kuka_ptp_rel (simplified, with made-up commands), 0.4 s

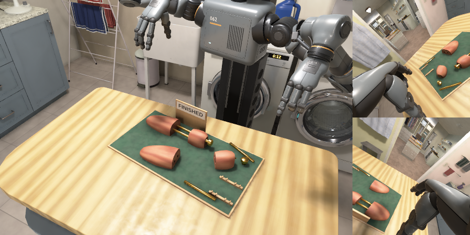R joints 90 60 -46 104 -104 100 -120, 502 -59 341, 0 0 -100, 100 0 0, 96, tips 17 -13 122, 29 106 124, 6 107 125, -18 107 121. L joints -2 66 35 132 73 -98 26, 445 412 254, 0 0 -100, -100 0 0, 81, tips 17 13 122, 29 -106 124, 6 -64 111, -14 -66 115. Torso joints 628. Camera 1146 548 698, -61 -49 -62, -63 78 0

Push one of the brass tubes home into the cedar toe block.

R: PTP_REL {A1 0.02, A2 -0.05, A3 -0.02, A4 -0.05, A5 -0.01, A6 0.01, A7 -0.02}
L: GRIP(71.0)
L: SET_middle({middle_x 0.0, middle_y 3.7, middle_z -12.6})
L: SET_ring({ring_x -0.6, ring_y 3.0, ring_z -19.0})
